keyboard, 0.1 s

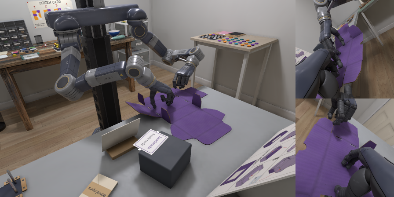R 40 456 738, 1 100 -1, 93 -1 37, 51, tips 15 14 123, 24 81 125, 6 79 125, -9 41 64, -21 40 58. L 137 465 894, -24 91 -34, 54 41 73, 29, tips 16 -17 107, 16 -77 108, 6 -44 74, -10 -40 66, -21 -39 60. Base. Camera 473, -2 50 87, 100 5 0

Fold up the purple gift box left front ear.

R> x1 L> a5 f3 s4
